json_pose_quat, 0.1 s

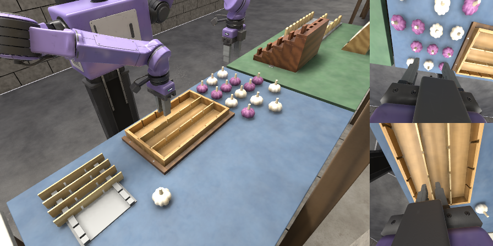R 422 -50 97, 0 0 -100, 100 1 0, 22. L 441 329 172, 0 0 -100, 2 -100 0, 60. Base. Camera 933 -426 582, -55 51 -66, 71 70 -5
{"right": {"position": [0.422, -0.050, 0.097], "rotation": [0.000, -0.702, -0.712, -0.002], "gripper": 0.022}, "left": {"position": [0.441, 0.329, 0.172], "rotation": [0.001, 1.000, 0.008, 0.001], "gripper": 0.060}, "base": [0.000, 0.000, 0.000]}

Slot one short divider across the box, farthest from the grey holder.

{"right": {"position": [0.434, -0.113, 0.100], "rotation": [0.000, -0.702, -0.712, 0.001]}, "left": {"position": [0.442, 0.328, 0.172], "rotation": [0.000, 1.000, 0.008, 0.001]}}
